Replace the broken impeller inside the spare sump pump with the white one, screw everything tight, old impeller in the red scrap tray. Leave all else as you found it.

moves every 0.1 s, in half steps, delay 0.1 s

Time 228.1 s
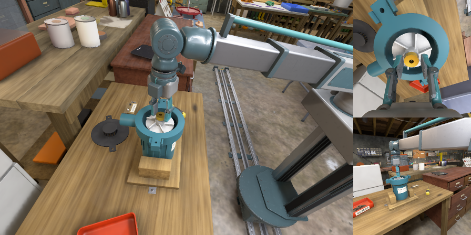C544 R496593351500600500592500460036e521539355

R500500500500348500500
R500500500502346501500
R500500500500346500500
R500500500500346500500
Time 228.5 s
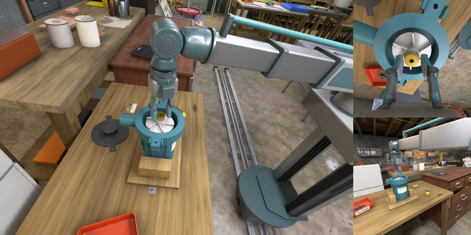C544 R496593351500600500582500557036e521539355

R500500500500348500500
R500500500499374502500
R500500500499422502500
R500500500500466500500
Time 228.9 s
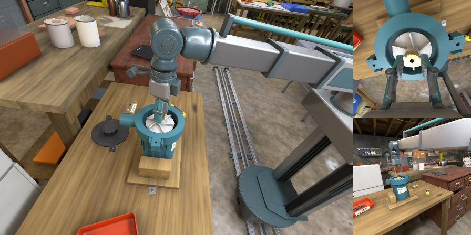C544 R496593351500600500521500598036e521539355

R500500500500490500500
hold
R500500500
R500500500500500500464
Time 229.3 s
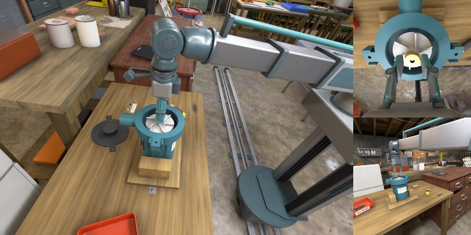C544 R496593351500600500506500600036e521539355

hold
hold
hold
hold
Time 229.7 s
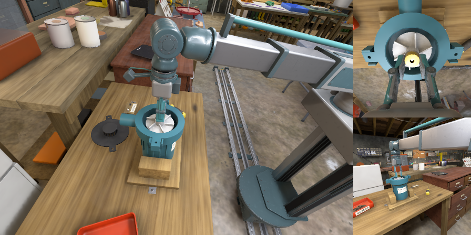C544 R496593351500600500506500600028e521539355

hold
R500500500500508500500
R500500500500550500500
R500500500500598500500
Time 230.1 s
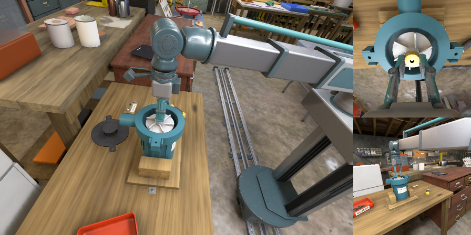C544 R496593351500600500513500599028e521539355

R500500500500634500500
R500500500500648500500
R500500500500652500500
R500500500500648500500
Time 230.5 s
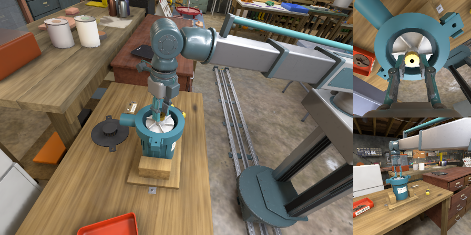C544 R496593351500600500581500559028e521539355

R500500500500620500500
R502500501500588500500
R502500501500564500500
R502500501500554500500
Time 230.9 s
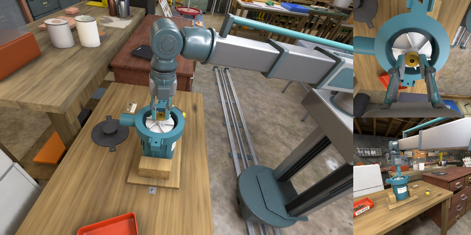C544 R496593351500600500600500502028e520539355

R502500501500552500500
R502500501500556500500
R502500501500584500500
R502500501500610500500
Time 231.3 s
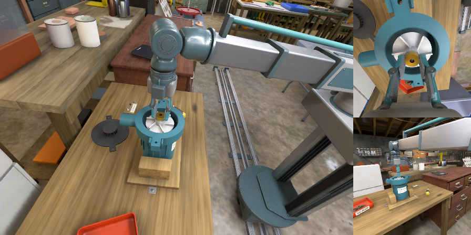C544 R496593351500600500595500468028e520539355

R502500501500608500500
R502500501500586500500
R503500502500564500500
R504500500500554500500
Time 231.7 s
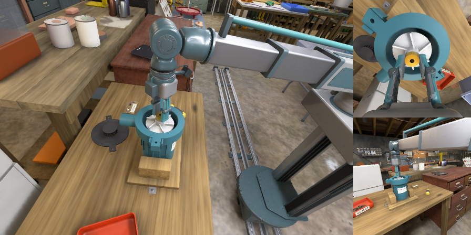C544 R496593351500600500564500423028e520539355

R504500500500550500500
R504500500500556500500
R504500500500584500500
R504500500500610500500
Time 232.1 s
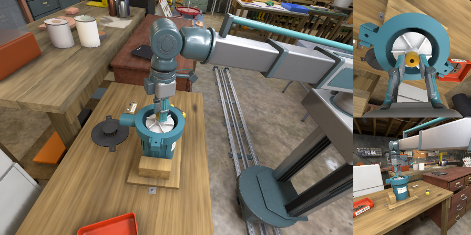C544 R496593351500600500533500406028e520539355

R504500500500606500500
R503500499500584500500
R503500499501564498500
R503500499501554498500
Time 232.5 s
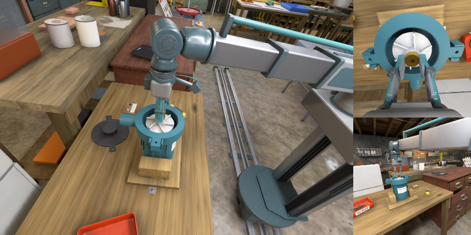C544 R496593351499600500479500402028e520539355

R504500498498552499500
R504500498500556500500
R504500498500582500500
R504500498498614499500
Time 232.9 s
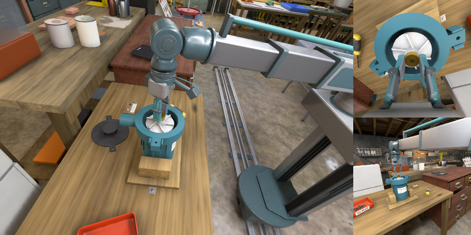C544 R496593351499600500447500415028e521539355

R504500498498640499500
R504500498498650499500
R504500498498652499500
R502500497498652499500
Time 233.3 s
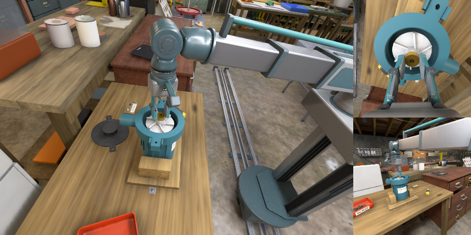C544 R496593351500600500402500482028e520539355

R502500497498654499500
R502500497500654500500
R502500497500654500500
R501500498500644500500
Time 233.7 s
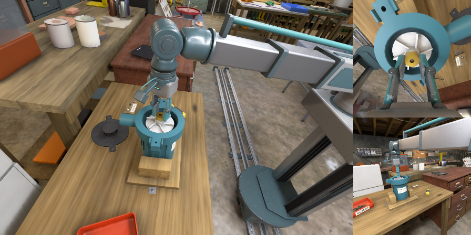C544 R496593351500600500425500566028e520539355

R501500498500604500500
hold
hold
hold
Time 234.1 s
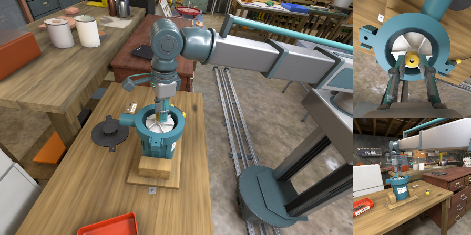C544 R496593351500600500461500592028e520539355

hold
R499500497500500500510
R499500497500500500508
hold
hold
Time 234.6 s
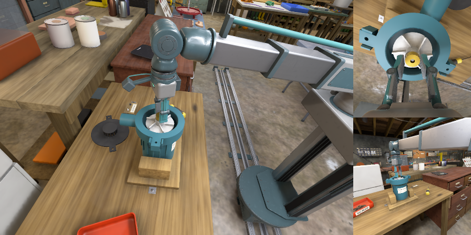C544 R496593351500600500462500592037e520539354

R499500502500492500500
R500500500500450500500
R500500500500402500500
R500500500500366500500
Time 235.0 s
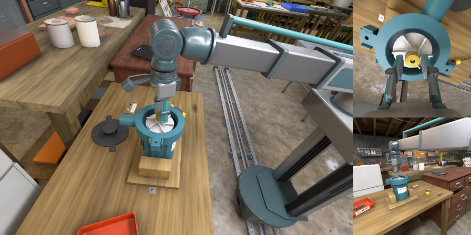C544 R496593351500600500449500586036e520539354

R500500500500352500500
R500500500500348500500
R500500500500348500500
R500500500500348500500
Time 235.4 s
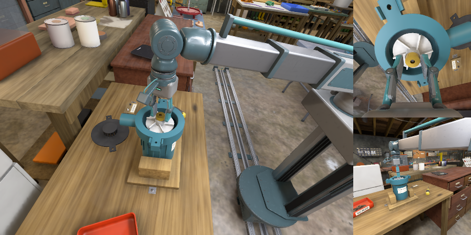C544 R496593351500600500404500529036e520539354

R500500500500348500500
R500500500500346500500
R502500501500346500500
R502500501500346500500
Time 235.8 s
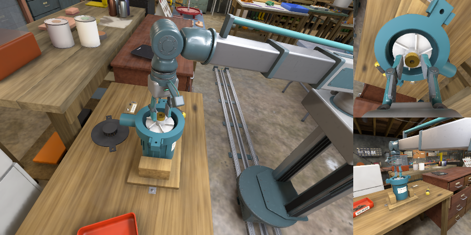C544 R496593351500600500424500434036e521539355

R500500500500348500500
R500500500500348500500
R500500500500346500500
R500500500500346500500
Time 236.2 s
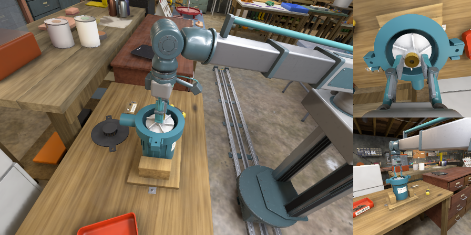C544 R496593351500600500493500400036e521539355

R500500500500346500500
R500500500500348500500
R500500500500348500500
R500500500502346501500
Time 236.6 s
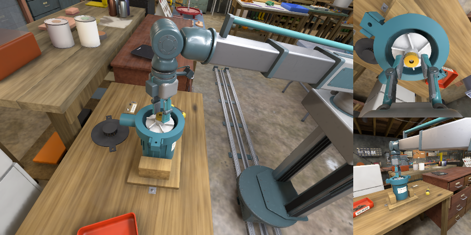C544 R496593351500600499581500441036e521539355

R500500500502346501500
R500500500502346501500
R500500500500348500500
R500500500500348500500
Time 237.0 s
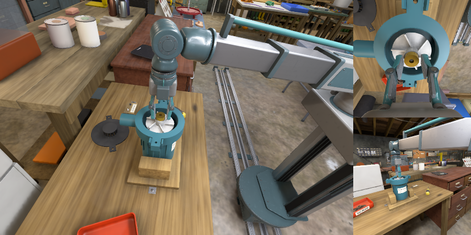C544 R496593351500600500597500526036e521539355

R500500500500346500500
R500500500500346500500
R500500500500354500500
R500500500500396500500
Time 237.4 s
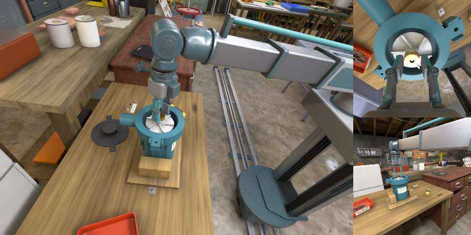C544 R496593351500600500540500592036e521539355

hold
hold
hold
hold
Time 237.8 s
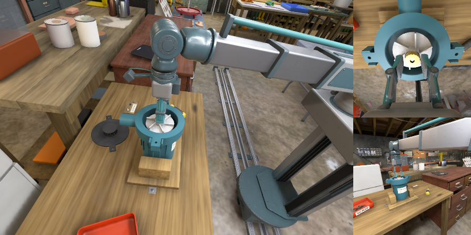C544 R496593351500600500506500600036e521539355

R500500500500500500464
hold
hold
hold
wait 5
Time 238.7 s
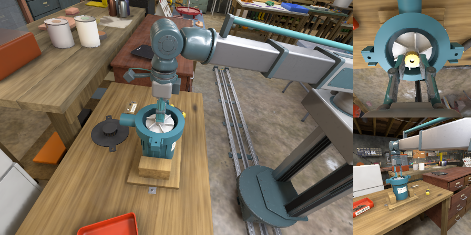C544 R496593351500600500506500600029e521539355

hold
R500500500500508500500
R500500500500550500500
R500500500500598500500
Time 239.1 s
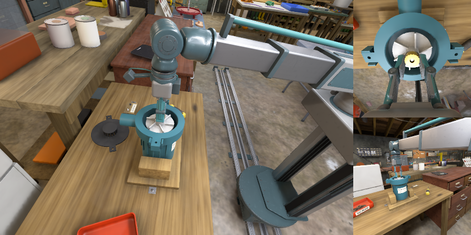C544 R496593351500600500509500600028e521539355

R500500500500634500500
R500500500500648500500
R500500500500652500500
R500500500500654500500
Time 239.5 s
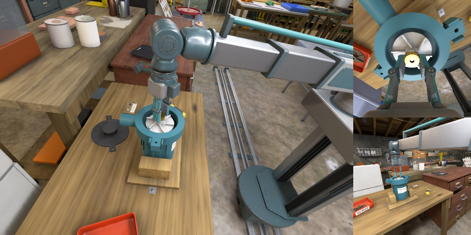C544 R496593351500600500574500567028e521539355

R500500500500654500500
R502502501500654500500
R502502501500652500500
R502500501500648500500
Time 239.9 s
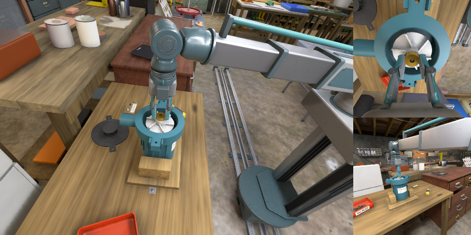C544 R496593351500600500599500484028e520539355

R502500501500620500500
R502500501500588500500
R503500502500564500500
R504500500500554500500
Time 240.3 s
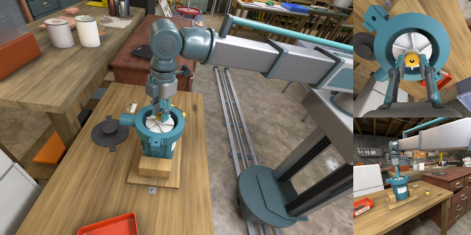C544 R496593351500600500567500426028e520540355

R504500500500552500500
R504500500500556500500
R504500500500584500500
R504500500500616500500
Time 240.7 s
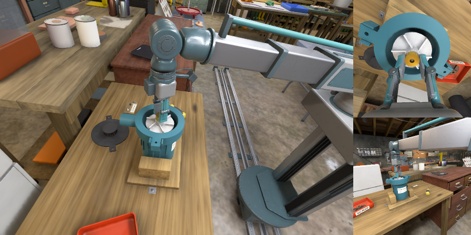C544 R496593351500600500540500408028e520540355

R504500500500640500500
R504502500500644500500
R503500499500618500500
R504500498498588499500
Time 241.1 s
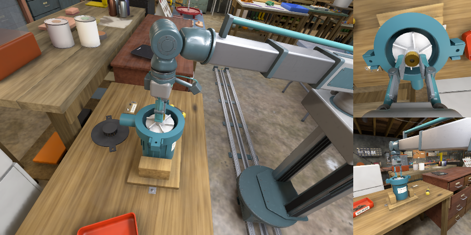C544 R496593351499600500464500407028e520540355

R504500498498564499500
R504500498498554499500
R504500498498550499500
R504500498498556499500
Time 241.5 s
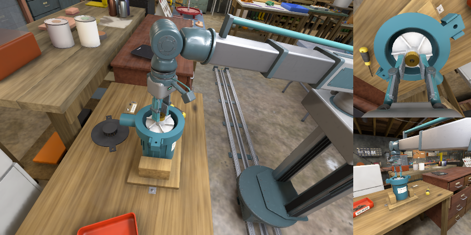C544 R496593351499600500433500426028e520540355

R504500498498584499500
R504500498498616499500
R502502497498640499500
R502502497498650499500
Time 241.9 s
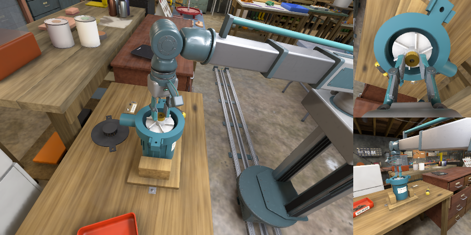C544 R496593351500600500404500473028e520540355

R502502497498652499500
R502502497500652500500
R502502497500652500500
R501502498500644500500
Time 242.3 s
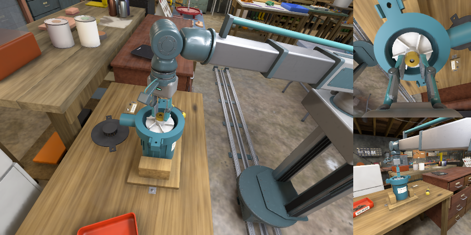C544 R496594351500600500418500557028e520540355

R499500497500604500500
R499500497500556500500
hold
hold
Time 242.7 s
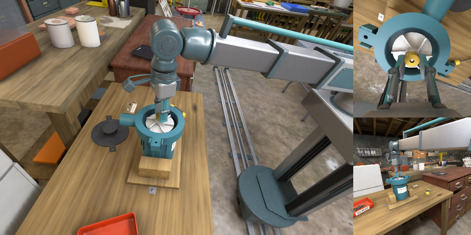C544 R496594351500600500460500592028e520540355

hold
hold
R499500497500500500510
R499500497500500500508
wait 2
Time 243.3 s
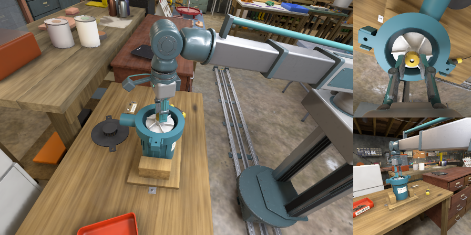C544 R496594351500600500462500593030e520540355

R500500500
hold
R499500502500474500500
R500500500500430500500
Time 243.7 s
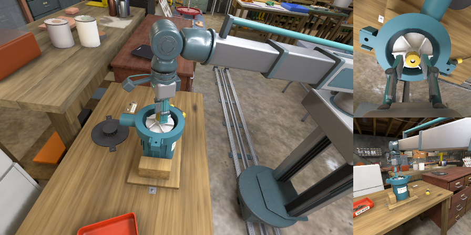C544 R496594351500600500462500592036e520540355

R500500500500390500500
R500500500500366500500
R500500500500360500500
R500500500500358500500
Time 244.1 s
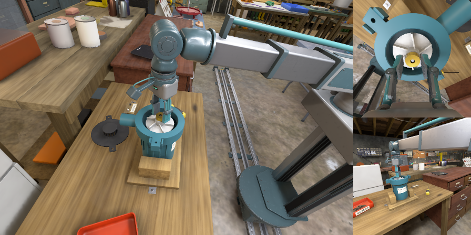C544 R496594351500600500415500553036e520540354

R500500500500358500500
R500500500500356500500
R500500500498356499500
R500500500498358499500
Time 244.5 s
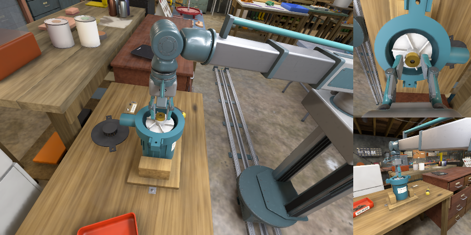C544 R496594351500600500404500473036e521540355

R500500500500358500500
R500500500500358500500
R500500500500358500500
R500500500500358500500
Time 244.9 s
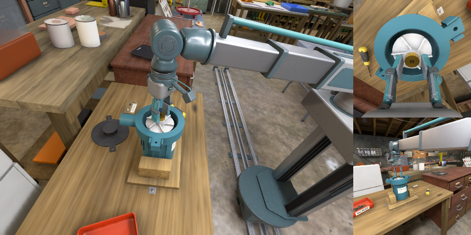C544 R496594351500600500446500416036e521540355

R500500500500358500500
R500500500500356500500
R500500500500356500500
R500500500500356500500
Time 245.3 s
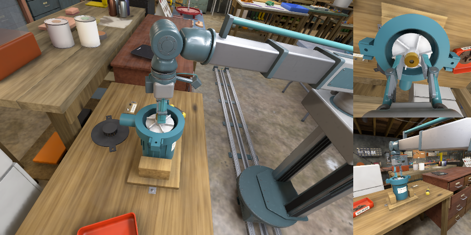C544 R496594351500600500536500407036e520540355

R500500500500382500500
R500500500500428500500
hold
R500500500500492500500
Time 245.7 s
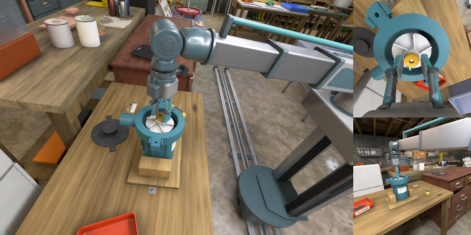C544 R496594351500600500584500445036e520540355

hold
hold
R500500500500500500464
hold
hold
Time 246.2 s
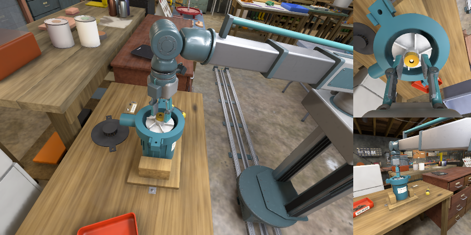C544 R496594351500600500585500447036e520540355

hold
hold
hold
R503502499500508500500
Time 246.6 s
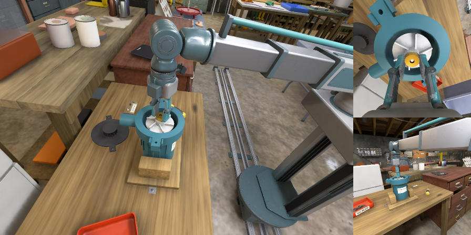C544 R496593351500600500585500447029e520540355

R503502499500546500500
R503502499500592500500
R503502499500626500500
R500500500500472500500
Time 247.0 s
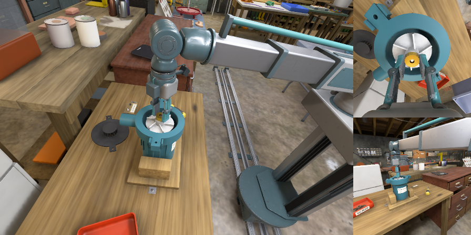C544 R496594351500600500565500424028e521540355

hold
hold
hold
hold
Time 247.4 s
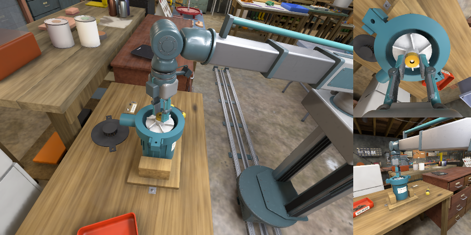C544 R496594351500600500578500438028e521540355

R498500499500514500500
R498500499500534500500
R498500499500546500500
R498500499500550500500
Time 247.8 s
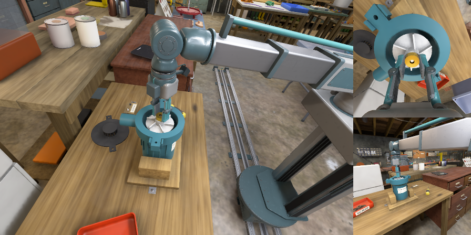C544 R496594351500600500573500432028e520540355

R498500499500550500500
R498500499500548500500
R498500499500536500500
R500500500500522500500
